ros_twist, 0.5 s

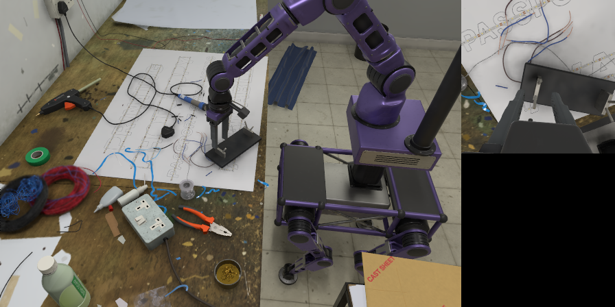R 522 170 84, 3 -2 -100, -49 -87 0, 41. Camera 379 970 860, 9 -69 -72, -99 -13 0

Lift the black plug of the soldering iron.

twist: {linear: {x: 0.061, y: -0.047, z: 0.057}, angular: {x: -0.06, y: -0.24, z: 0.90}}
gripper: {position: 0.048}
